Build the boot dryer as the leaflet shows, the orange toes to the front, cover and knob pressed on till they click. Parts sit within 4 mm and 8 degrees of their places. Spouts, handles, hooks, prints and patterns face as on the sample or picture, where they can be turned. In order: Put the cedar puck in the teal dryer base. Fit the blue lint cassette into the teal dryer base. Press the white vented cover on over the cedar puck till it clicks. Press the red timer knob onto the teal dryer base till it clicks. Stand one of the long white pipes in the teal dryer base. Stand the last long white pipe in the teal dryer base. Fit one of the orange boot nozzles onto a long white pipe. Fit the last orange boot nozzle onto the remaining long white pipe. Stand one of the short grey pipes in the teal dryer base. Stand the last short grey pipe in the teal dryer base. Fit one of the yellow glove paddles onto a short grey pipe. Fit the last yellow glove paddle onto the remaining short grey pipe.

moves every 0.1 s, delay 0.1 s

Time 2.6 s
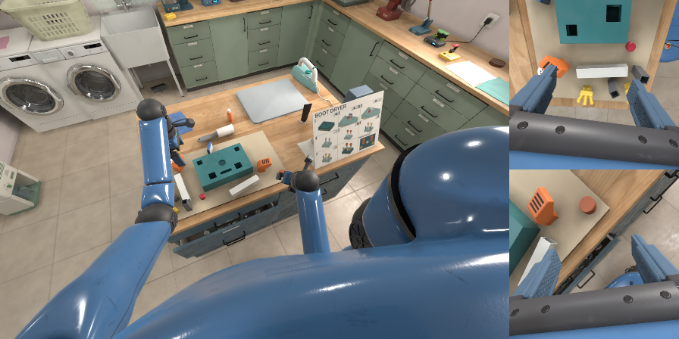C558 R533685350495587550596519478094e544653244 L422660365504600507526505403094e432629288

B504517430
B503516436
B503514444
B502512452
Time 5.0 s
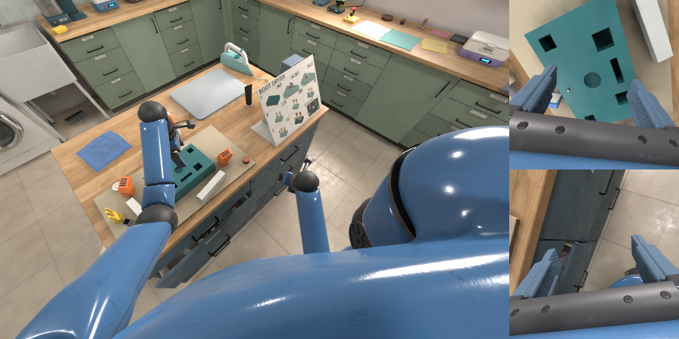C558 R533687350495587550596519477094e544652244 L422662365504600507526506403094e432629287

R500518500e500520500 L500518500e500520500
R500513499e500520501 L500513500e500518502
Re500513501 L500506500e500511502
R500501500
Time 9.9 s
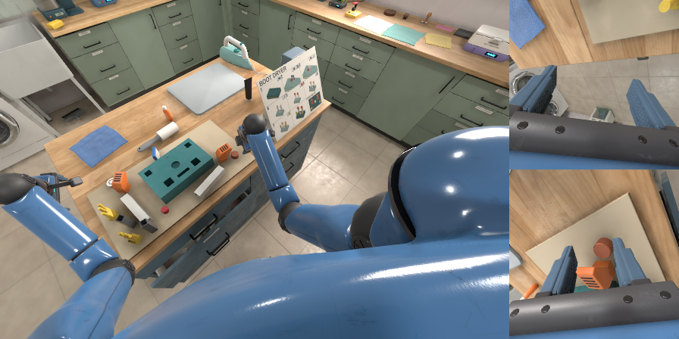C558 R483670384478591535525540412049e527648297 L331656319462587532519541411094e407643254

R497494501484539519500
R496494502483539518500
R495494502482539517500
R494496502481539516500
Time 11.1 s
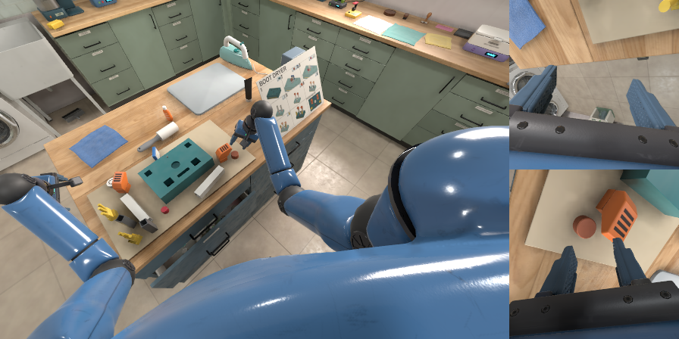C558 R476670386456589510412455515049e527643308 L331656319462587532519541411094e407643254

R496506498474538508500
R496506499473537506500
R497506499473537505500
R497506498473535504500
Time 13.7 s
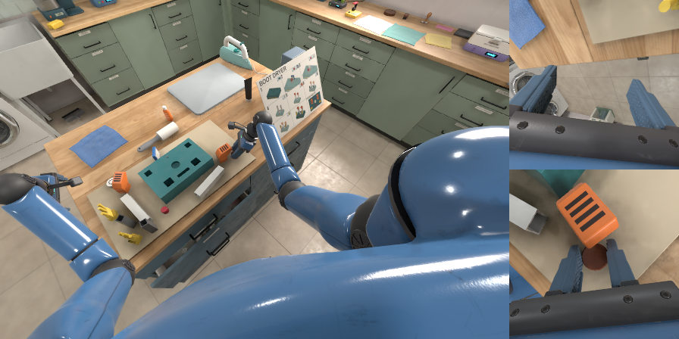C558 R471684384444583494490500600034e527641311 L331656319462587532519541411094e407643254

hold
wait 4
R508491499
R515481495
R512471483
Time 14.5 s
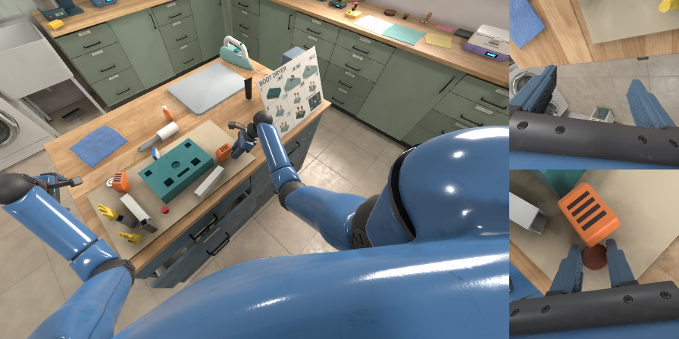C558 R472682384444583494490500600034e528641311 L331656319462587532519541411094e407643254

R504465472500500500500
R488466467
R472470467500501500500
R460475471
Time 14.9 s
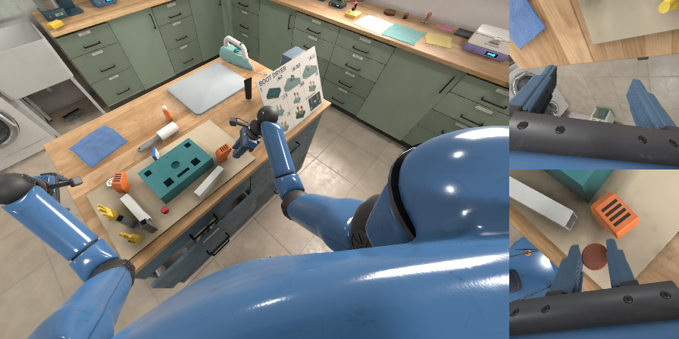C558 R473669374444583495491500600034e529645304 L330656319462587532519541411094e406643254

R454480476
R451484482499501500500
R449487487
R448490492
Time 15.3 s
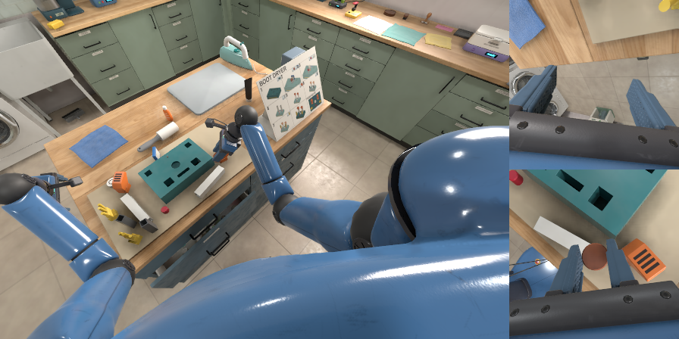C558 R454659363445583496492500600034e521645302 L331656319462587532519541411094e407643254

R447494494500501501500
R446498498
R446502501
R449510505501501500500
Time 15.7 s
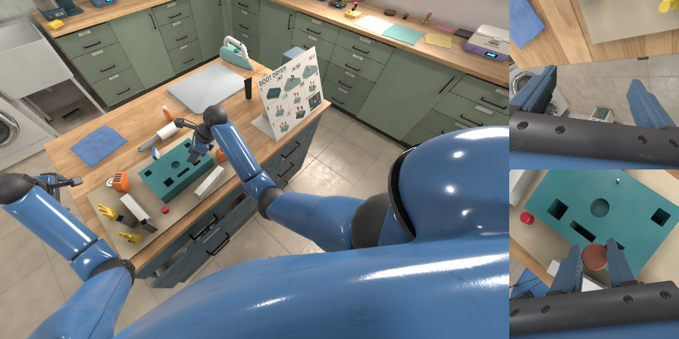C558 R430657360445583496493501600034e509639305 L331656319462587532519541411094e407643254

R455518507
R471522505500501501500
R487520503500501501500
R497512502
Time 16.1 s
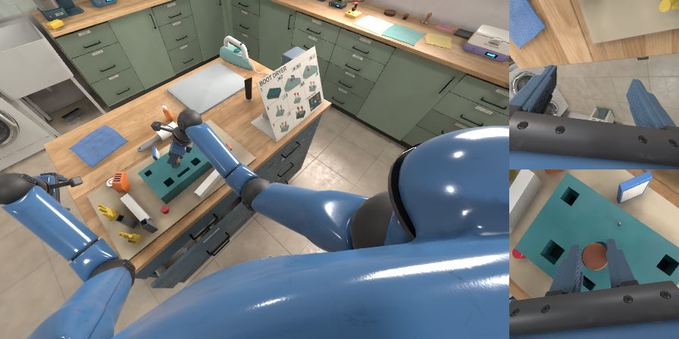C558 R411664362445583496494501600034e499631308 L331656319462587532519541411094e407643254

hold
hold
R500500500
hold
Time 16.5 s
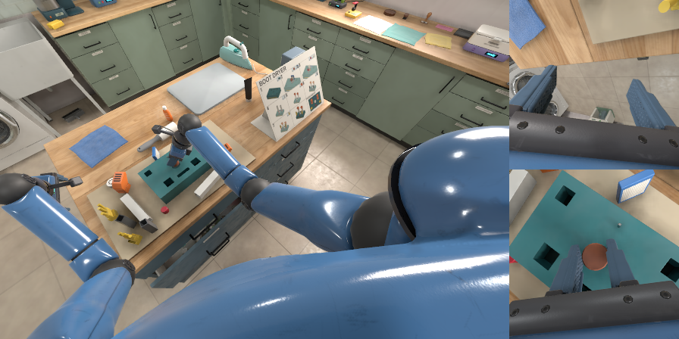C558 R410667362444583497495500600034e498631308 L331656319462587532519541411094e407643254

R499503500
R499505501
R500506500
R501506500
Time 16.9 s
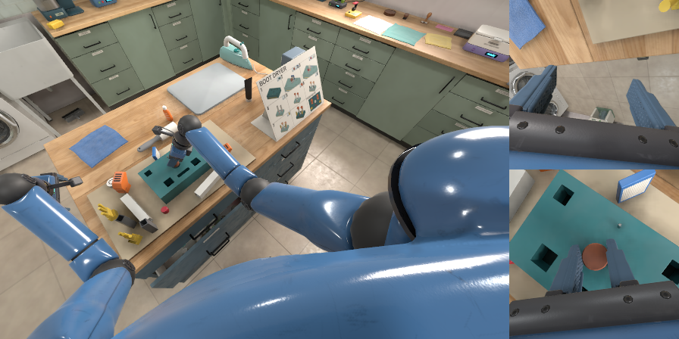C558 R409668362444583497495500600034e498631308 L331656319462587532519541411094e407643254

R501507500
R500507500
R500508500500500499500
R500508499
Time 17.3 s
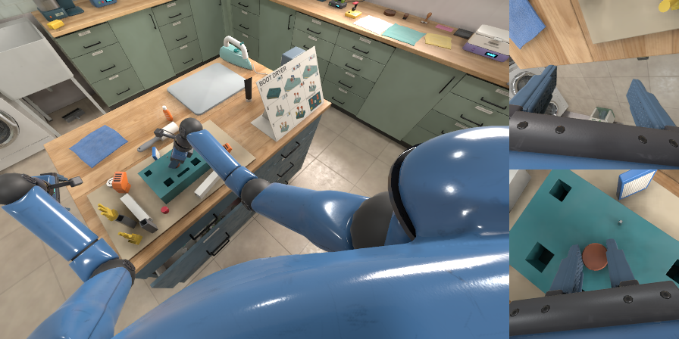C558 R410672362444583497495500600034e498631308 L331656319462587532519541411094e407643254

hold
hold
R501506499499500499500
hold
R501505499
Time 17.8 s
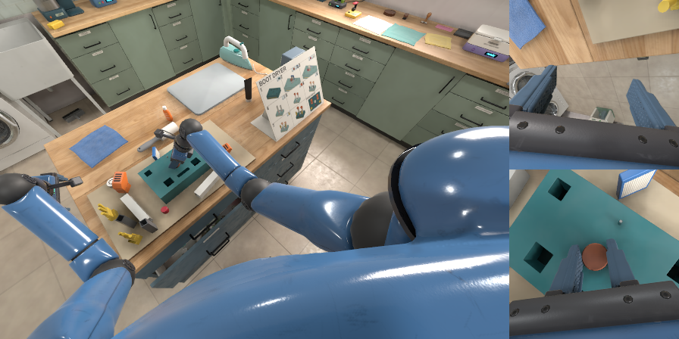C558 R409672363444583497495500600034e498631308 L331656319462587532519541411094e407643255

R500503500
R500501500499500500518
hold
R500500500500500500500
hold
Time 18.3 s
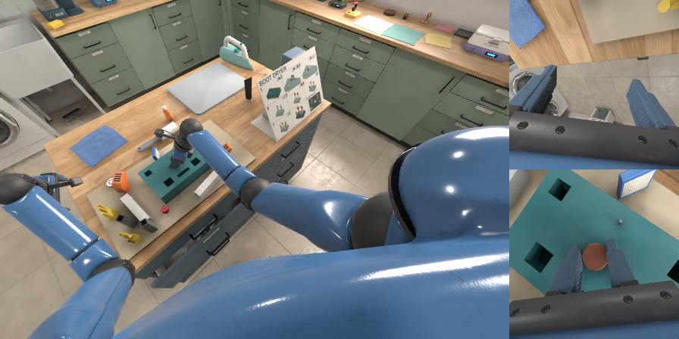C558 R410672363444583497495501600034e498631308 L331656319462587532519541411094e407643254

hold
hold
hold
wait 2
R509495500 L506493506500502500460
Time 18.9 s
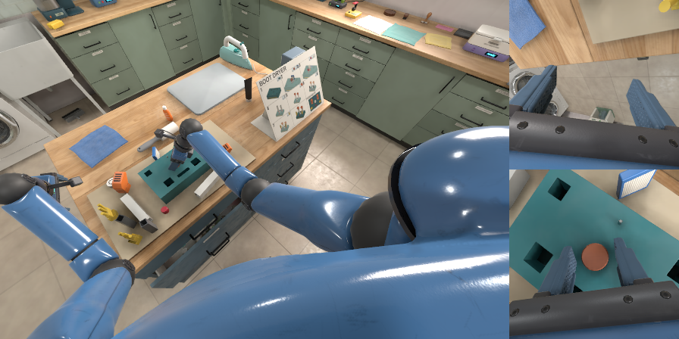C558 R410672362444583497495500600052e498631308 L331656319462587532519541411094e407643254

R520491501 L513488515498506501460
R533489504503501498500 L524490527495515502460
R543488508506503496500 L534496537493524503460
R548488510508505495500 L538501541492528505460
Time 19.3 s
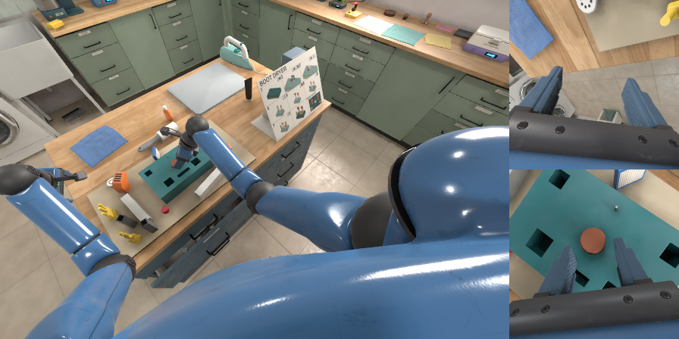C558 R418669363445584499496498600052e504635306 L337653325465587533508538408072e407642258

R549489511509505494500 L538504541492530506500
R549490512510505493500 L537506541493530507500
R550491513510506492500 L536508541494530507500
R551492513509506492500 L536509541495531508500
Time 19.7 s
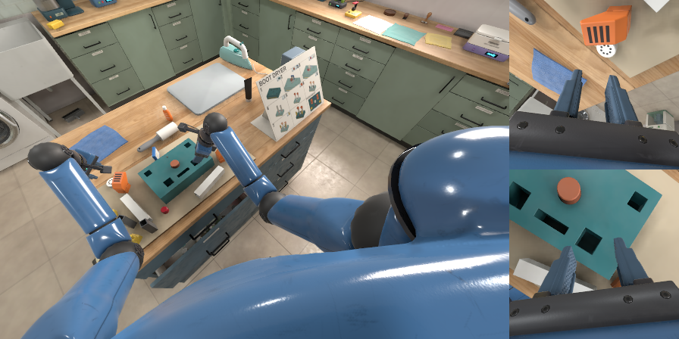C558 R439663368453587515502485599052e513642301 L353654344473589537463525411032e411640266

R550491512509506492500 L536510541496531509500
R551491513510507492500 L536511542497531509500
R551492513510507492500 L535512542498530509500
R550492512509507492500 L533515541499530510500
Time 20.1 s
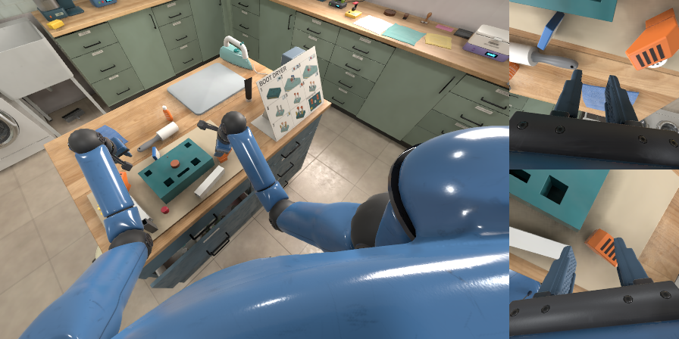C558 R461660374465588532509470595052e520647297 L369659363480589542423512437032e416637273

R546492511507507493500 L530517538501527509500
R536495509505505495500 L521518528501518506500
R524497506 L511516517501509503500
R512498502 L504510507
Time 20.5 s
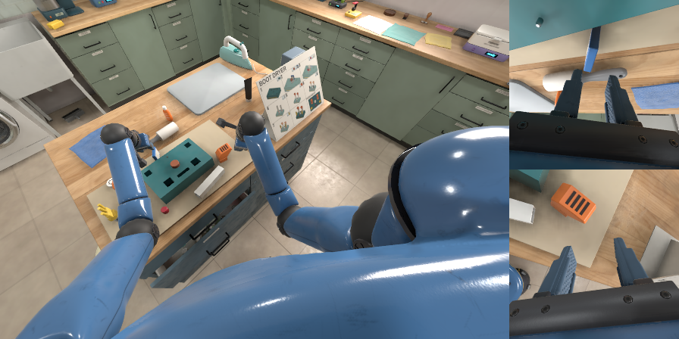C558 R481656379476587544515459590052e526649294 L381667379486587547404500470032e419634279

hold
hold
hold
R500500500
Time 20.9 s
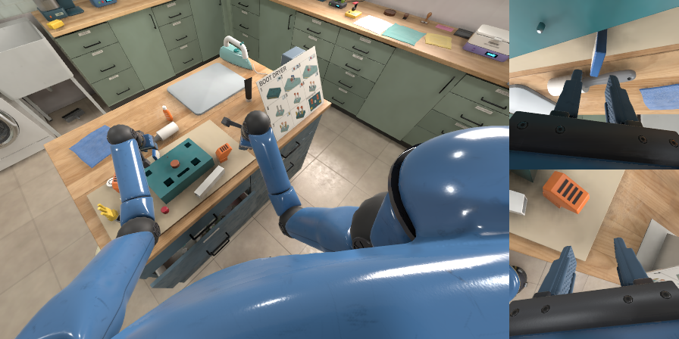C558 R484656379477587544515458590052e527649294 L383669381486586548404500473032e420634279

L500500500
L499505502
L498514504500501499500
L498518504
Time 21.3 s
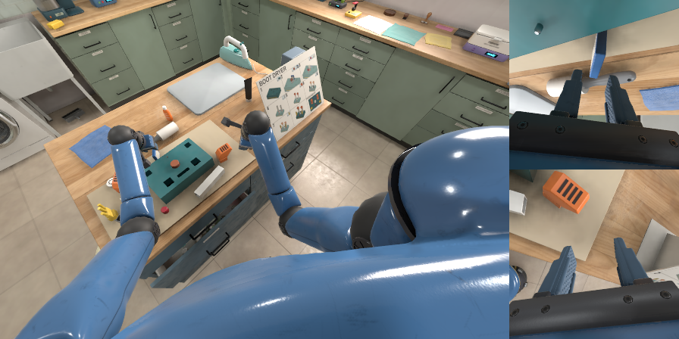C558 R484656379477587544515458590052e527649294 L382671381486586549404500473032e420634279

L499517504500500500500
L499511503
L500504501
hold
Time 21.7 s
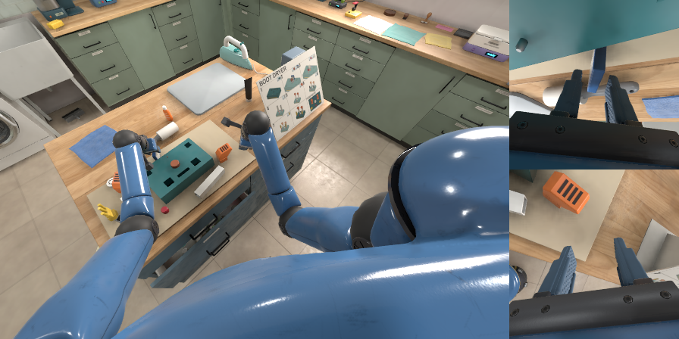C558 R484656379477587544515458590052e527649294 L382678383487587548404500473032e419633280

L501500500500500500467
L500500500
hold
hold
hold
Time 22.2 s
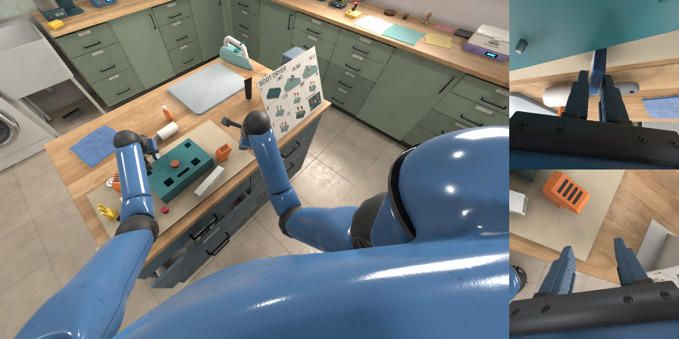C558 R484656379477587544515458590052e527649294 L382678383487587548404500473013e419633281

hold
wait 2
L500487500
L501474499500501500500
L503462498500504500500
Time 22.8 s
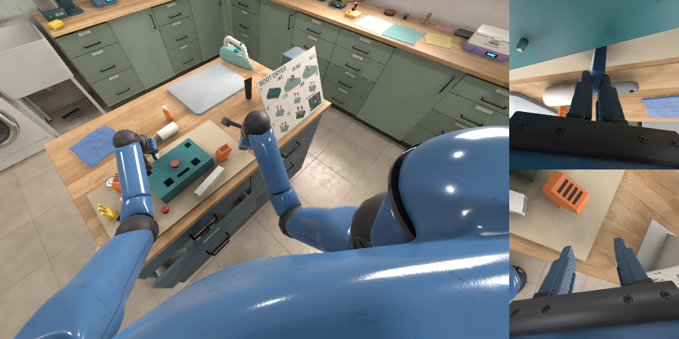C558 R484656379477587544515458590052e527649294 L382676383487587548404500473012e419633281

L506457497500509500500
L512462493499514500500
L519471488499517500500
L524479484500519500500
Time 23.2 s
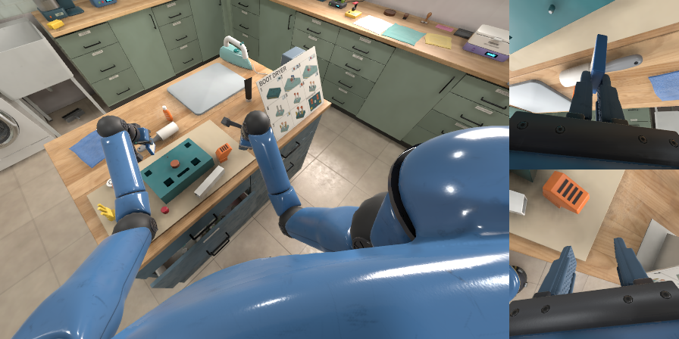C558 R484656379477587544515458590052e527649294 L385659381493587549401500486012e418631282

L528486481500520499500
L530492479500519499500
L530495478500519500500
L531499478500520500500
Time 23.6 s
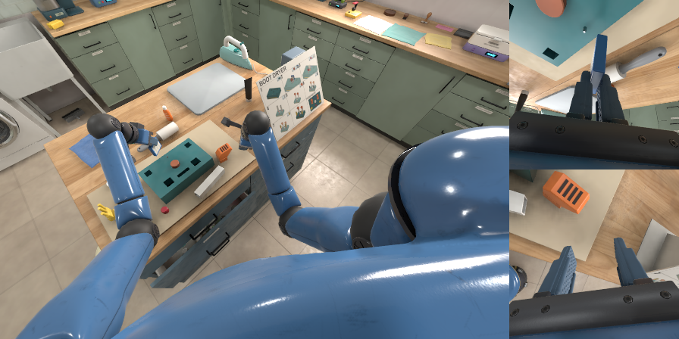C558 R484656379477587544515458590052e527649294 L397652373508587549401500515012e420635278

L531501479500520500500
L531504479499519499500
L531506478499519499500
L529510478500519500500
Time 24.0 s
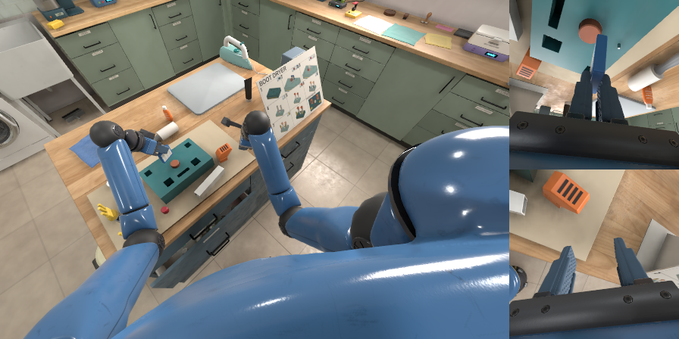C558 R484656379477587544515458590052e527649294 L410652364522587545410500543012e423640272

L526512481500518500500
L520515485500513500500
L513517490500508500500
L506511496
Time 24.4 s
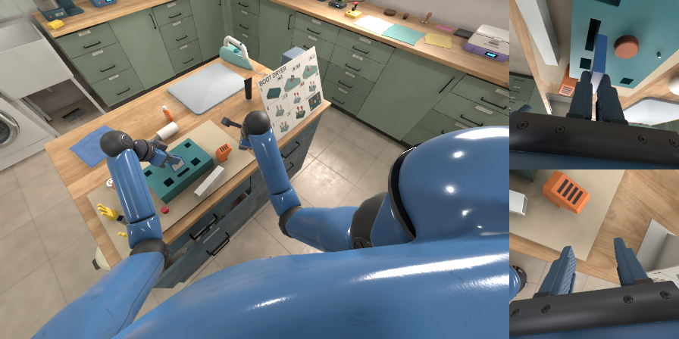C558 R484656379477587544515458590052e527649294 L421657356532587538424500565012e426644267

hold
hold
hold
L500503500500500499500
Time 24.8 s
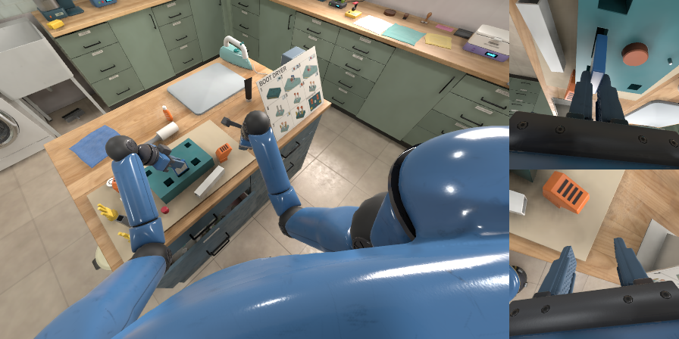C558 R484656379477587544515458590052e527649294 L423660355533587537426500567012e427645265

L500506500
L500507500
L500507500
L501508499
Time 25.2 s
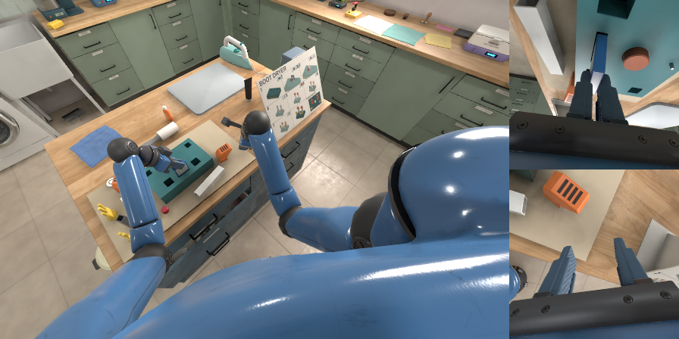C558 R484656379477587544515458590052e527649294 L423663355534586537426501567012e427645265

L500509499
L500506500
L500502500
hold
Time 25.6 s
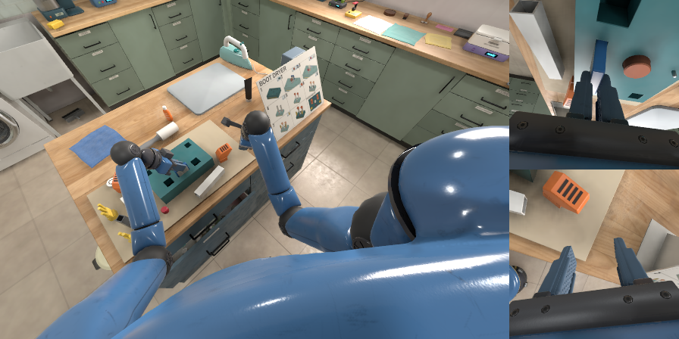C558 R484656379477587544515458590052e527649294 L423666355534586537426501567012e428646263

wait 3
L500499500
L500498500
L500498500499500500500
hold
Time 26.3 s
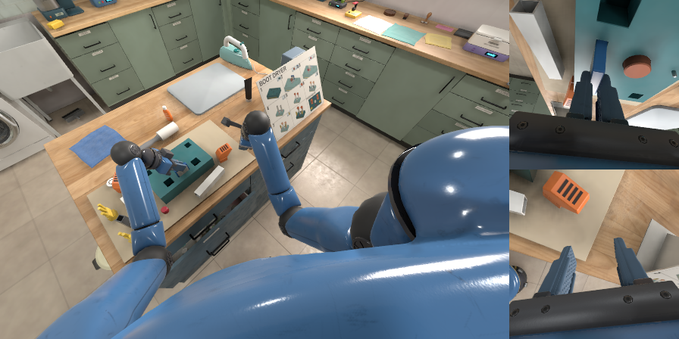C558 R484656379477587544515458590052e527649294 L423666355534586537426501567012e428646263

hold
hold
L500506499501500500500
L500512499
